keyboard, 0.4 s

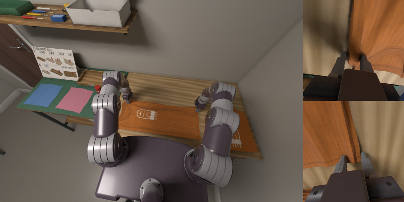R 398 859 461, -1 100 -1, 15 1 99, 40. L -207 860 547, 0 100 -1, -15 -1 -99, 40. Base. Camera 1687, 0 85 53, 100 0 0

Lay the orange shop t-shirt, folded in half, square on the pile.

R> d4 r18 w25 z20 L> d4 r18 w24 z20
